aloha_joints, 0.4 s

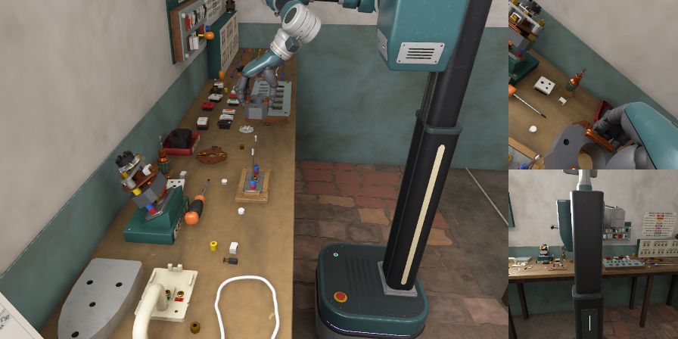R joints 94 4 -98 112 -125 93 -70, 433 170 1013, 0 0 -100, 100 0 0, 52, tips 14 14 125, 20 81 125, 4 81 125, -13 81 122, -28 77 109. Torso joints 736. Base. Camera 344 1127 1375, 9 -86 -51, -99 -10 0
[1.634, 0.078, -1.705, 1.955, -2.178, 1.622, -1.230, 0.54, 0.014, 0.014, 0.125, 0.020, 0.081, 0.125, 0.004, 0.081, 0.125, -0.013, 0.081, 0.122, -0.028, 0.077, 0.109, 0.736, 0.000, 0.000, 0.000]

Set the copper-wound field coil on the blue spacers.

[1.637, 0.083, -1.700, 1.960, -2.174, 1.624, -1.231, 0.38, 0.016, 0.057, 0.111, 0.020, 0.057, 0.121, 0.004, 0.067, 0.122, -0.012, 0.074, 0.121, -0.028, 0.077, 0.109, 0.736, -0.001, 0.074, 0.002]
